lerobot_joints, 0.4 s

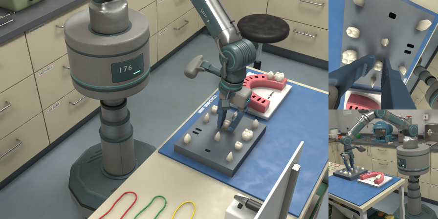R joints -3 54 73 -2 58 -108, 690 26 941, -8 -3 -100, -93 -37 9, 21. Torso joints 255. Base. Camera 1408 -689 1767, -65 45 -61, 57 82 0
{"j1.pos": -2.8, "j2.pos": 54.4, "j3.pos": 72.6, "j4.pos": -1.8, "j5.pos": 57.6, "j6.pos": -107.7, "grip.pos": 23, "t1.pos": 254.6, "forward.pos": 0.0, "left.pos": 0.0, "turn_left.pos": 0.0}

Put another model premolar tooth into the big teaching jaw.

{"j1.pos": -4.7, "j2.pos": 49.3, "j3.pos": 74.6, "j4.pos": -1.0, "j5.pos": 60.8, "j6.pos": -101.3, "grip.pos": 15, "t1.pos": 254.6, "forward.pos": 0.0, "left.pos": 0.0, "turn_left.pos": 0.0}
